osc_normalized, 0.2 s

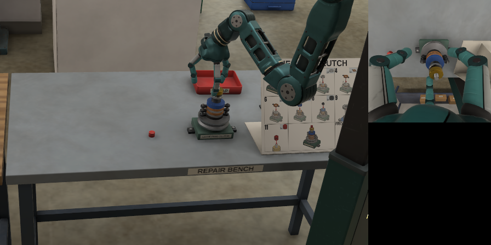R 431 16 162, 0 0 -100, -91 -42 0, 88, tips 0 -51 152, 44 25 152, -48 27 152. Base. Camera -625 1406 1087, 54 -66 -53, -73 -68 9

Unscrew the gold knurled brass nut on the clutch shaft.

[-0.036, -0.069, -0.002, 0.000, 0.000, 0.000, -0.01, 0.000, 0.000, 0.000, 0.000, 0.000, 0.000, 0.000, 0.000, 0.000, 0.000, 0.000, 0.000]
